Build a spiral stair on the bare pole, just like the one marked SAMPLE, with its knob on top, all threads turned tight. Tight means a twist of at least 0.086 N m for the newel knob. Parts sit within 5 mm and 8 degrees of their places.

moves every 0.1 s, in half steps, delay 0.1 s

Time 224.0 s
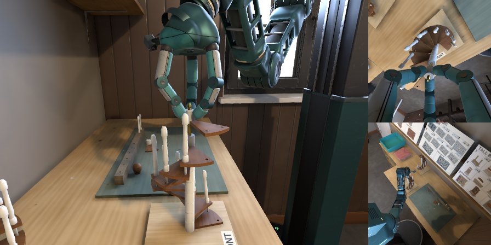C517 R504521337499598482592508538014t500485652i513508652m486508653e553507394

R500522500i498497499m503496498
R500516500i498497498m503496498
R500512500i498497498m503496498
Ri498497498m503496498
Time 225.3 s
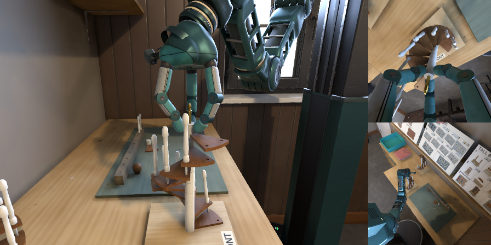C517 R504526337499598482592507537017t500483652i514508652m485508652e554510396

Rt500494500i505503500m495503500
hold
hold
hold
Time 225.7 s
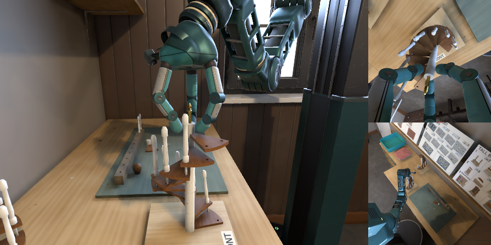C517 R504526337499598482592507537027t500478652i519511652m481511652e554510396

hold
hold
R500486500
R500472500
R500454500
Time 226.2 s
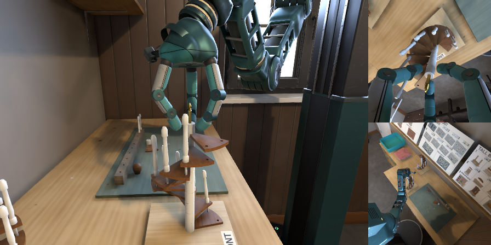C517 R504524337499598482592507537029t500477652i520512652m480512652e554509395

R500442502t500502500i499499500m502499500
R495446507498502502500t500504500i497498500m503498500
R488458514497504504500t500504500
R474466532493508507500t500499500i500500501m501500500
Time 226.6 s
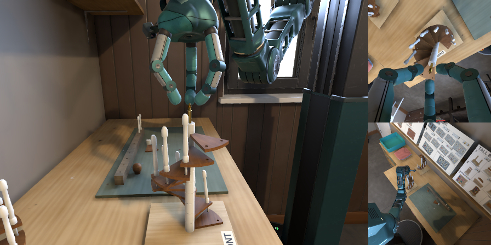C517 R504514338498598481593509536025t500480652i518511652m482510652e551504393

R460470550489512509500t500503499i496498498m505497498
R451484571489516509500t500502500i499499500m501499500
R449498587489518511500i497499499m502499499
R448514599491520511500t500502499i496498499m503498499
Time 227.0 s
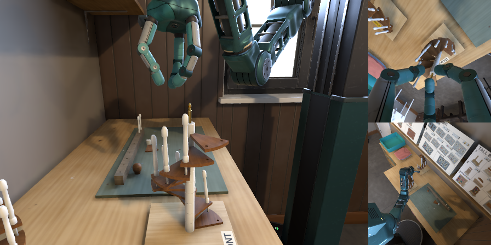C517 R495509350489596475595518526019t500482652i516509652m485509651e548506398

R452526609495522509500t500499500i501500500m499500500
R455538617499524504500t500503499i497498499m503498499
R457546621500526502500t500499501i502501501m498501501
R459552622504526499500t500501500i498499500m501499500
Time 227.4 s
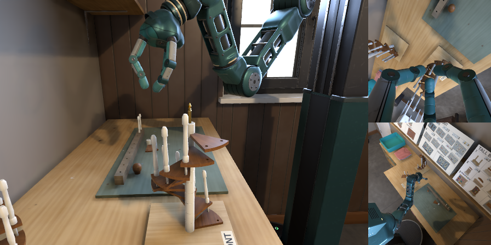C517 R484515374479594474597524509015t500483651i514508651m487508651e546516412

R461556622506526497500t500498501i502501502m498501502
R463558620507526495500
R463560618507528493500m498501501
R463560618507528489500i501500500
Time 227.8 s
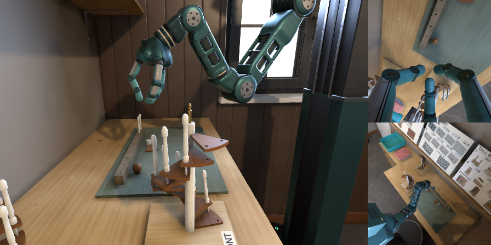C517 R476527400478596481597521491019t500482652i515509653m485509652e547523426

R463556618508526487500
R461554618508528487500
R459550618508528487500
R459544620508528487500
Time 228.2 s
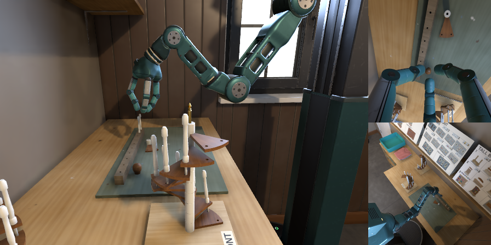C517 R468539426484598490595512472020t500482652i516509653m484509653e546525436

R457540621508526485500
R459532620506526485500
R462524614506524487500
R468518597505520491500
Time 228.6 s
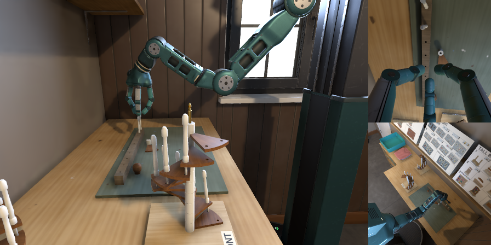C517 R460547452495600497589503454020t500482652i516509653m484509653e539520446

R476514578505516493500
R484512550503510496500
R491512527502506498500
R495508511
